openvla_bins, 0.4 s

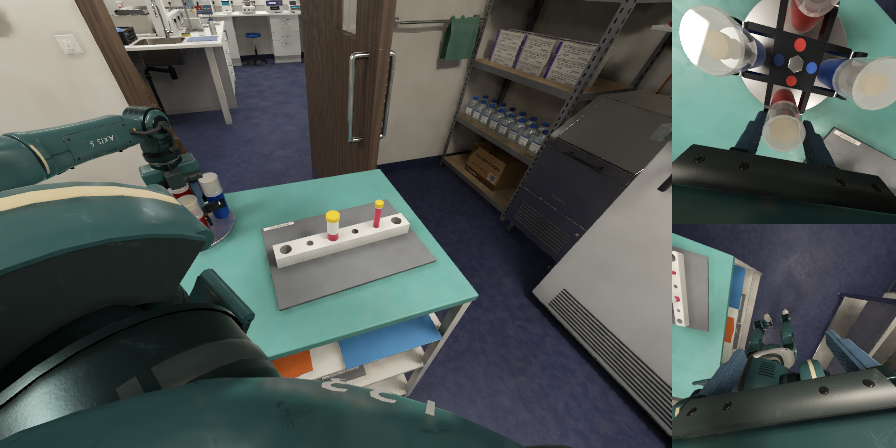R 312 -12 6, 0 73 68, 74 46 -49, 110. L -371 -46 662, 1 73 68, 81 -41 43, 49. Base. Head 42 43. Camera 550, 0 -73 -68

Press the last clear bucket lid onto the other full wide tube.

128 128 128 128 128 128 255 128 129 128 127 128 128 141 128 128 128 128 128
